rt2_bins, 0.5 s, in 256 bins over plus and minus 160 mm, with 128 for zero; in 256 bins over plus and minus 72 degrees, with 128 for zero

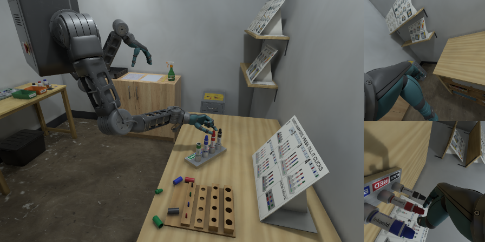R 551 -429 152, 15 -95 -28, 99 15 1, 15, tips 15 25 124, 15 69 125, 7 42 71, -10 41 65. L 454 70 421, 0 0 -100, -100 0 0, 96, tips 15 12 123, 21 -106 124, 4 -106 125, -13 -107 122. Camera -189 -1026 669, 59 67 -44, 76 -65 2

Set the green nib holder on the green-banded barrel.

0 63 120 142 164 132 92 215 128 128 128 128 128 128 128 129 130 128 128 128 128 128 128 128 128 128 0 128 128 128 128 128 128 128 128 128 128 128 128
